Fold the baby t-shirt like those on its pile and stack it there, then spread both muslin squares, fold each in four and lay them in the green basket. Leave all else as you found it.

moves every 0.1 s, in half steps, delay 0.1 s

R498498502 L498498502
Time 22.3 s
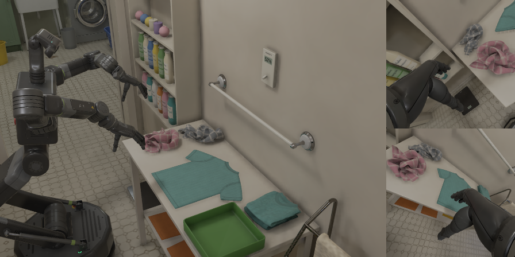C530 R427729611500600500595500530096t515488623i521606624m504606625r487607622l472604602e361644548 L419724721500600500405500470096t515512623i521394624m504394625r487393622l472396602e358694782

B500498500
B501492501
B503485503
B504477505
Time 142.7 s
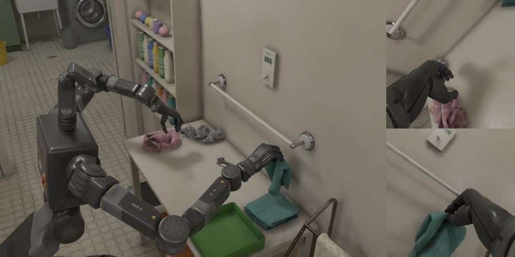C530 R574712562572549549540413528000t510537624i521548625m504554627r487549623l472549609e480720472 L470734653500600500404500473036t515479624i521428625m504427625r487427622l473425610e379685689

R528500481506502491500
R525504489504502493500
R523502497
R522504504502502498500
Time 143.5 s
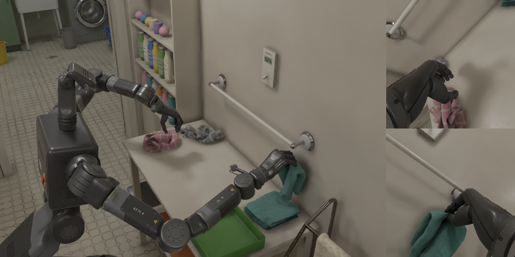C530 R586715560576542550536409523000t510537624i521548625m504554627r487549623l472549609e480731484 L471734653500600500404500473036t515479624i521428625m504427625r487427622l473425610e379685689

R495518495497500504500
R482522488494500507500
R472524480494500509500
R464530478494500511500
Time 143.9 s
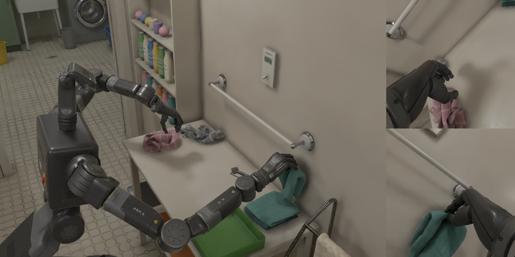C530 R585719559575545549538411525000t510537624i521548625m504554627r487549623l472549609e480731481 L471734653500600500404500473036t515479624i521428625m504427625r487427622l473425610e379685689

R464532478491500512500
R468530479491500514500
R470530479490500516500e497446454
R471530482489500516500e498448461
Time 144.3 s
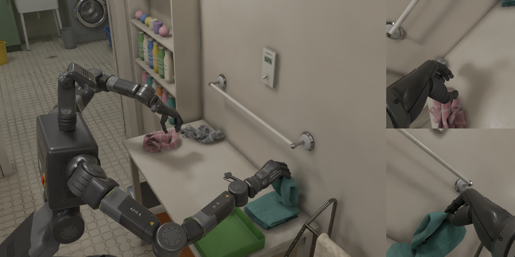C530 R578726554571554546545416529000t510537624i521548625m504554627r487549623l472549609e477725471 L470734653500600500404500473036t515479624i521428625m504427625r487427622l473425610e379685689

R480518488e499468477
R491508496497500504500e499488494
R498498500500500502500e500496500
hold
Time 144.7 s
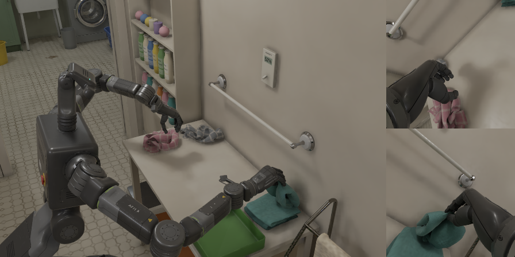C530 R574731552566561543551421533000t510537624i521548625m504554627r487549623l472549609e477718465 L470734653500600500404500473036t515479624i521428625m504427625r487427622l473425610e379685688

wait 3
R498496500
hold
R498496500
hold
hold
R478514489494500507500
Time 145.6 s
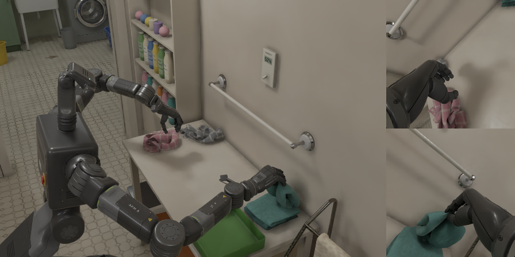C530 R574731552566562543552421534000t510537624i521548625m504554627r487549623l472549609e477718465 L471734653500600500404500473036t515479624i521428625m504427625r487427622l473425610e379685688

R459532479491500514500
R452540474488500518500
R456542477488500520500
R461538480488500520500
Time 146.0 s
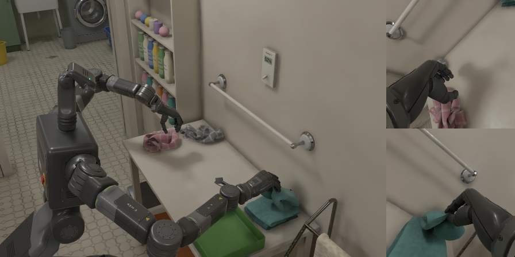C530 R567738547559571538559429539000t510537624i521548625m504554627r487549623l472549609e474711459 L470734653500600500404500473036t515479624i521428625m504427625r487427622l473425610e379685688

R465534482488500518500
R468532485489500516500
R472530486490500516500
R476528487491498514500
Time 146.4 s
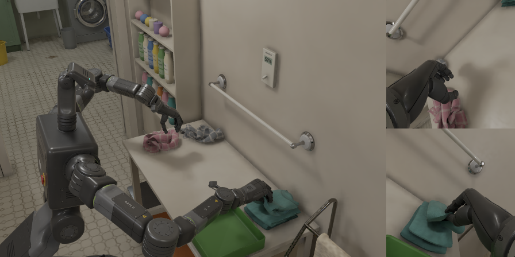C530 R561745544551579533567439543000t510537624i521548625m504553627r487549623l472549609e473708456 L471734653500600500404500473036t515479624i521428625m504427625r487427622l473425610e379685688

R478526487491498512500
R480524490491500512500
R481524492491500514500
R487522493491500514500
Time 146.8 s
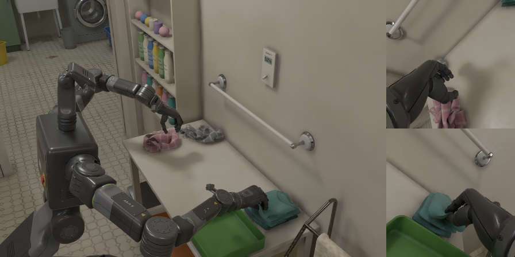C530 R556752541542587527573450547000t510537625i521548625m504553627r487549623l472549609e472704455 L471734653500600500404500473036t515479624i521428625m504427625r487427622l473425610e379685688

R491518496491500512500
R494510499
hold
hold
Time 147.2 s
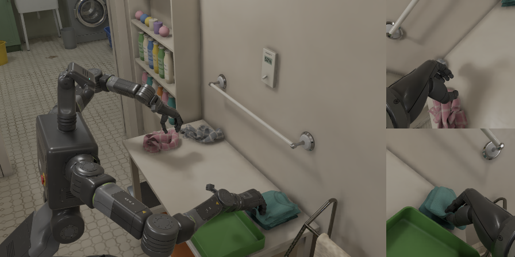C530 R554756540536590523576457550000t510537625i521548625m504553627r487549623l472549609e473703455 L471734653500600500404500473036t515479624i521428625m504427625r487427622l473425610e379685688

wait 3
R501500504500500502500
R504502509497500504500
R508502512497500505500
R508502512497500505500e517488518
